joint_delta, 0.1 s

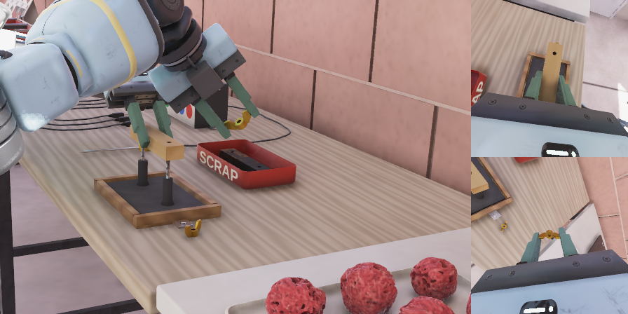R joints 127 62 -74 119 -100 71 -35, 554 -237 186, 60 29 -74, 78 -2 63, 36. L joints 103 26 -64 120 -110 71 18, 458 -48 109, 24 -66 -71, -94 -33 0, 29. Torso joints 351. Base. Camera 387 -1215 415, 16 95 -28, 99 -16 4

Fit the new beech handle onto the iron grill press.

R500500500500500500500490 L493502496503492496500471 B500500500
